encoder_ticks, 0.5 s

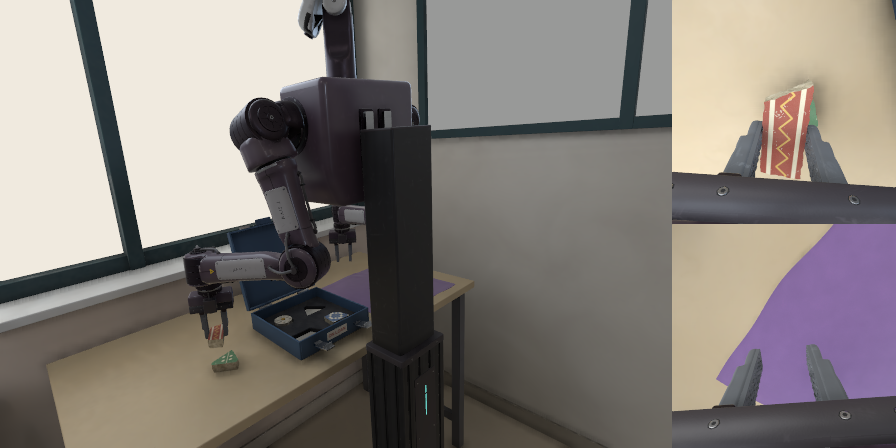R joints 10 1 12 79 27 -88 5, 481 -345 107, 0 0 -100, -71 -71 0, 41. L joints -19 -7 28 108 -60 -86 2, 306 297 108, 0 0 -100, -49 -87 -1, 38. Torso joints 937. Base. Camera -635 640 612, 74 -63 -23, -66 -75 -7
2162,2062,2190,2943,2355,1045,2110,41,1830,1973,2362,3282,1371,1065,2073,38,937,0,0,2048

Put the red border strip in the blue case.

2163,2062,2190,2942,2355,1046,2110,41,1738,2139,2030,3344,1376,1111,2103,25,937,0,0,2048
